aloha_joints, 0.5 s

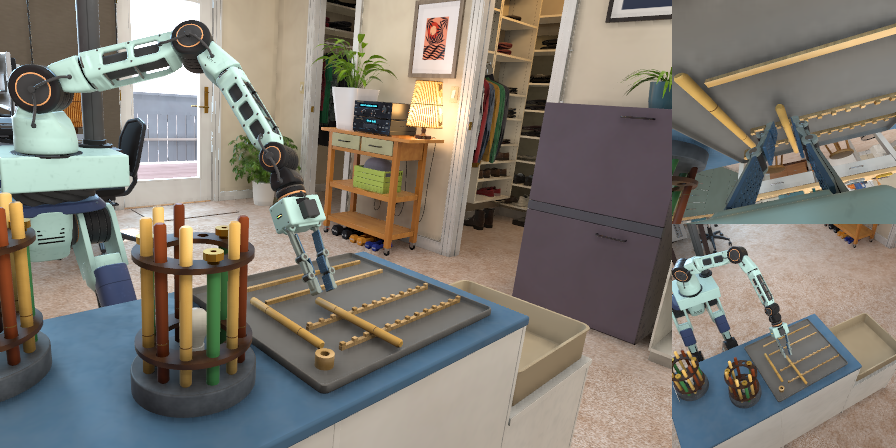R joints -59 66 -34 82 23 12 27, 642 354 764, 57 2 -82, -3 100 0, 28. Torso joints 326. Base. Camera 1341 -255 1131, -71 65 -25, 66 75 7
[-1.033, 1.154, -0.588, 1.431, 0.406, 0.207, 0.478, 0.20, 0.326, 0.000, 0.000, 0.000]

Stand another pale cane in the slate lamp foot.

[-1.021, 1.219, -0.571, 1.399, 0.416, 0.173, 0.491, 0.20, 0.326, 0.000, 0.000, 0.000]
